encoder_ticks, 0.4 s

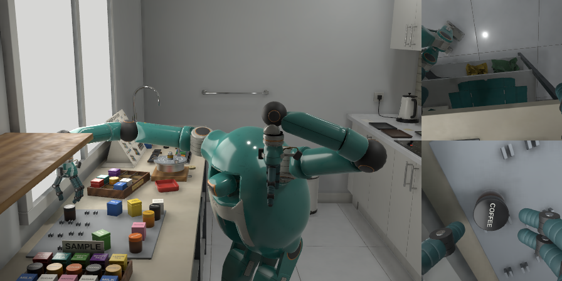R joints 97 74 -73 64 -82 91 71, 581 -427 101, -1 2 -100, -52 85 2, 54, tips 0 -36 145, 12 35 147, -12 35 147. L joints 128 117 -71 129 -53 110 88, 267 359 272, -1 0 -100, 76 65 0, 126, tips 0 75 145, 12 -74 147, -12 -74 147. Torso joints 440. Base. Camera 1205 1229 722, -61 -76 -23, -78 63 0
3149,2885,1220,2779,1117,3088,2860,54,0,-36,145,12,35,147,-12,35,147,3500,3376,1238,3520,1450,3300,3047,126,0,75,145,12,-74,147,-12,-74,147,440,0,0,2048

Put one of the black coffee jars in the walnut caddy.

3118,2881,1217,2785,1113,3054,2858,55,0,-37,145,12,35,147,-12,35,147,3500,3376,1238,3520,1450,3300,3047,126,0,75,145,12,-74,147,-12,-74,147,440,0,0,2048
